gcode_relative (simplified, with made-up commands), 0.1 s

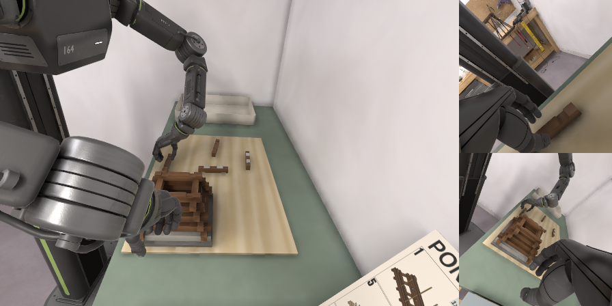R 425 -379 241, 0 0 -100, 0 100 0, 28, tips 13 19 105, 18 60 106, 3 59 105, -11 60 102, -23 61 92. L 267 125 50, 0 0 -100, 99 13 0, 25, tips 13 -21 105, 18 -59 105, 4 -58 105, -10 -59 102, -23 -60 92. Base. Camera 557 -619 556, -7 85 -52, 99 13 8

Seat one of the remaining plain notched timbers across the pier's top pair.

T1 G91 G1 X0.0 Y0.0 Z0.0 A0.0 B0.0 C0.0 S27.3
T2 G91 G1 X0.3 Y0.7 Z-5.2 A0.0 B0.0 C0.0 S14.9
T2 M100 (thumb) 0.0 -1.0 0.1
